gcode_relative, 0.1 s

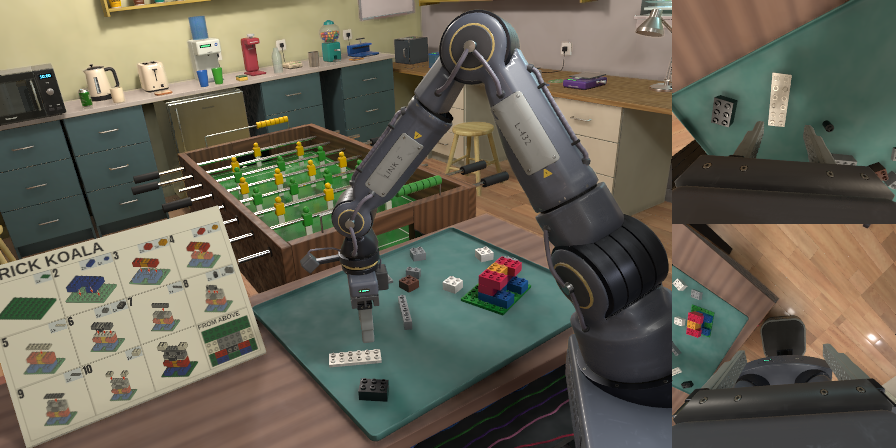R 376 -34 381, 0 0 -100, 0 -100 0, 110. L 140 569 71, 0 -1 -100, 94 33 0, 56. Base. Camera -637 341 642, 86 29 -41, 28 -96 -10

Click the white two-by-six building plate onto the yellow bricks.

T2 G91 G1 X-4.6 Y5.9 Z-3.5 A0.0 B0.0 C-0.5 S56.3
